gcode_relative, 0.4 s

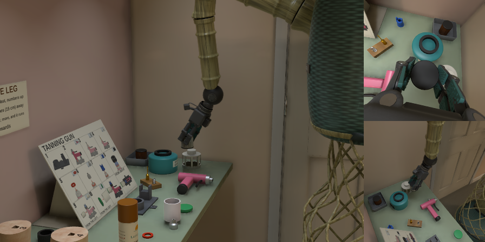R 623 -466 166, 49 -17 -86, -33 -94 0, 53. Camera 471 1517 658, 9 -97 -21, -100 -9 0

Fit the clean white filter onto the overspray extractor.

G91 G1 X80.1 Y-27.6 Z-2.2 A-0.3 B-0.2 C-2.6 S48.1
